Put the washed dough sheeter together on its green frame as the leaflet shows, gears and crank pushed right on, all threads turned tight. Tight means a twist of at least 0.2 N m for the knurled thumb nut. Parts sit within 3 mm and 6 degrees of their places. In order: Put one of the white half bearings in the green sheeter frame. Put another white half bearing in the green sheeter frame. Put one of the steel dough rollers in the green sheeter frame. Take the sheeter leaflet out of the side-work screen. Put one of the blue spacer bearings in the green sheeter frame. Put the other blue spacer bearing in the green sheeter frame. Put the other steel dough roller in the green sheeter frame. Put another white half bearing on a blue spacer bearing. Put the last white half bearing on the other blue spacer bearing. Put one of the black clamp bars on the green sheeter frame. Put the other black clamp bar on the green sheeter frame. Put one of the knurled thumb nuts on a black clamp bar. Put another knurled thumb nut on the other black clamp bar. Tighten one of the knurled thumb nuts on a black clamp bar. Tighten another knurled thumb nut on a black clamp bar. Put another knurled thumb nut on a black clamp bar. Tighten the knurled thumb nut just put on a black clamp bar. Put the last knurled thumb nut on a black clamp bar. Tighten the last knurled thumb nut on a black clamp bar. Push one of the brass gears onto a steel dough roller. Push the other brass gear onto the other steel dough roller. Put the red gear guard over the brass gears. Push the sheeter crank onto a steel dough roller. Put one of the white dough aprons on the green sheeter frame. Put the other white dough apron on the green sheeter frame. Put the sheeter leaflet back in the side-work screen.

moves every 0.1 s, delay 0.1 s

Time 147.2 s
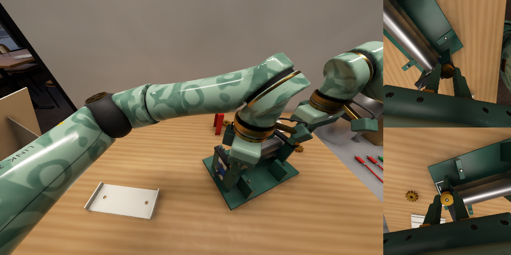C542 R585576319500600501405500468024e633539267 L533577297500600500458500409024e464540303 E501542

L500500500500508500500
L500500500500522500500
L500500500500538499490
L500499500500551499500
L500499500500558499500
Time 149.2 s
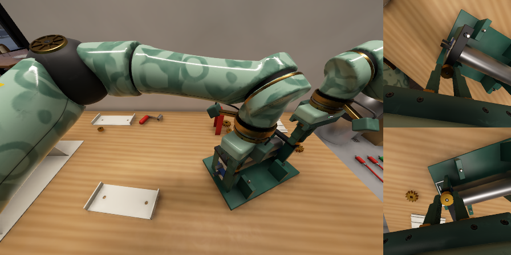C542 R585576319500600501405500468024e633539267 L533577296500600500587500550023e461518300 E501542

L500499500500561499500
L500499500500561500500
L500499500500556500500
L500499500500546499500
L500499500500531500500
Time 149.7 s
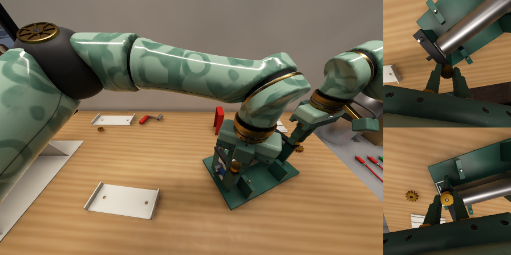C542 R585576319500600501405500468024e633539267 L533577297500600500585500448023e461515299 E501542

L500499500500514500500
hold
hold
R499501498499501501510 L500499500500500500510
hold
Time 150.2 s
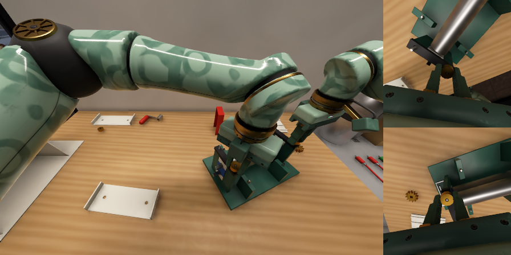C542 R585576319500600501405500468024e633539267 L533577296500600500573500432023e461514299 E501542

R499500499500500500500
hold
R499499500500496500500 L500499499500496500500
R500499500500478500500 L500499499500481500500
R500498500500458500500 L500500499500463500500e500508503
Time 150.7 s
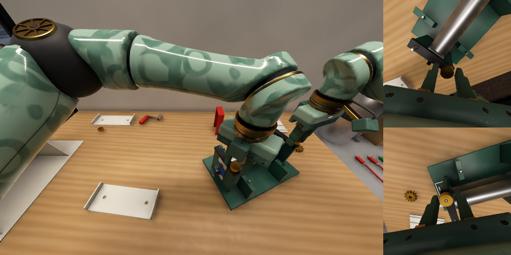C542 R585576319499600501407500463034e633539267 L533576297500600500577500436033e461514299 E501542

R500498499500446500500 L499500499500450500500
R500498499500442500500 L499500500500443500500
R500499499500439499500 L500499500500440500500
R500500500500439499500 L500499499500439500500
R499500500500439499500 L500500499500439501500
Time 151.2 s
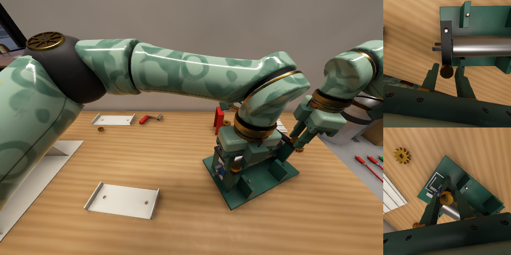C542 R585575319499600501484501401034e633536266 L533576297500600500596500527033e461517300 E501542

R499499500500439500500 L500500499500439501500e499510503
R500499499500439500500 L500500500501439501500
R500499499500439500500 L499500500501439500500
R500500499500439499500 L500500499500439500500
R500499500501440499500e500492498 L500499499500439500500
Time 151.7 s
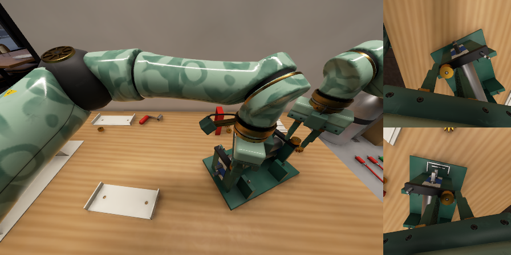C542 R585576319499600500575501434034e633533266 L533577297500600500528500596033e461521301 E501542

R500499500500440500500 L500500499500439501500
R500499499500439500500 L500500499500440501500e502511502
R500500499500439500500 L500500500500439501500
R500499500500440500500 L499499500501439501500
R500499499500442500500 L500499499501439501500e501514502
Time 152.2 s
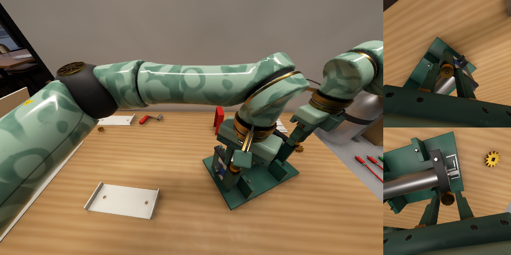C542 R585576319499600501588500548034e633530265 L533577297500600499418500558033e461527302 E501542

R499499499500448500483 L500500499501439500500
R500500499500468499500 L500500499500439500500
R499499499500492500500 L500500499500441501500
R499499499500520500500 L499500499500446501500
R499499499500543500500 L500499499500454501483e503513500
